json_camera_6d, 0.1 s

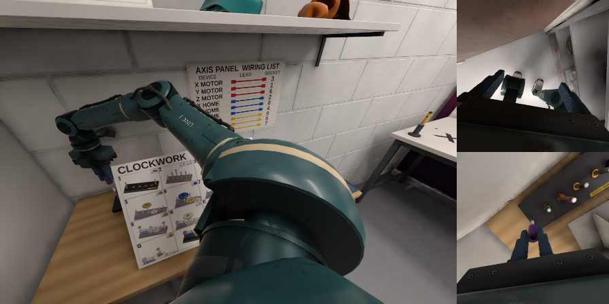R -436 89 572, 0 83 56, 100 0 -1, 19. L -284 599 272, -8 77 63, 18 -61 77, 110. Base. Head -72 34. Camera 1313, 0 -82 -57
{"right": {"position": [-0.436, 0.089, 0.572], "rotation": [0.008, -0.565, 0.825, 1.000, 0.002, -0.008], "gripper": 0.019}, "left": {"position": [-0.284, 0.599, 0.272], "rotation": [-0.981, -0.174, 0.085, 0.176, -0.613, 0.770], "gripper": 0.110}, "base": [0.000, 0.000, 0.000], "head": [-1.260, 0.601]}

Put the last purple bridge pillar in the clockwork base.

{"right": {"position": [-0.437, 0.105, 0.583], "rotation": [0.008, -0.567, 0.824, 1.000, 0.006, -0.005], "gripper": 0.000}, "left": {"position": [-0.284, 0.599, 0.272], "rotation": [-0.981, -0.174, 0.086, 0.176, -0.613, 0.771], "gripper": 0.110}, "base": [0.000, 0.000, 0.000], "head": [-1.258, 0.601]}
